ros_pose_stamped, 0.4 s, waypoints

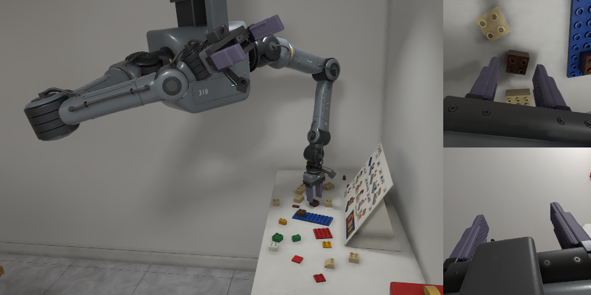R 583 -264 808, 97 -3 23, 6 -93 -36, 94. L 100 449 43, 0 0 -100, 0 -100 0, 50. Base. Camera 1076 -701 848, -78 53 -34, 59 80 -10
right_pose: {position: {x: 0.5830, y: -0.2642, z: 0.8076}, orientation: {x: -0.608, y: 0.126, z: -0.771, w: 0.138}}
right_gripper: {position: 0.0940}
left_pose: {position: {x: 0.0998, y: 0.4487, z: 0.0429}, orientation: {x: 1.000, y: -0.002, z: 0.000, w: 0.002}}
left_gripper: {position: 0.0500}
base: {forward: 0.0000, left: 0.0000, turn_left: 0.000}

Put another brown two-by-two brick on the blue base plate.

left_pose: {position: {x: 0.0997, y: 0.4484, z: 0.0181}, orientation: {x: 1.000, y: 0.003, z: 0.000, w: 0.002}}
left_gripper: {position: 0.0410}
base: {forward: -0.0001, left: -0.0002, turn_left: 0.000}
